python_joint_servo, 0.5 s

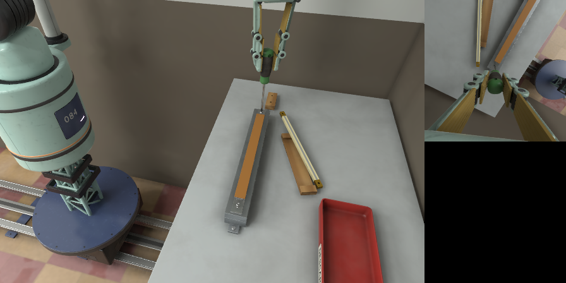R joints -8 31 104 0 45 -104, 762 99 219, 0 0 -100, -93 -36 -1, 32. Torso joints 147. Camera 815 -641 600, -20 70 -68, 96 27 -1
arm.servo_j([-0.133, 0.542, 1.815, 0.006, 0.780, -1.815])
arm.gripper.move(0.032)
torso.move(0.147)

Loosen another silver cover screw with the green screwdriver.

arm.servo_j([-0.130, 0.543, 1.815, 0.001, 0.782, -2.604])
arm.gripper.move(0.000)
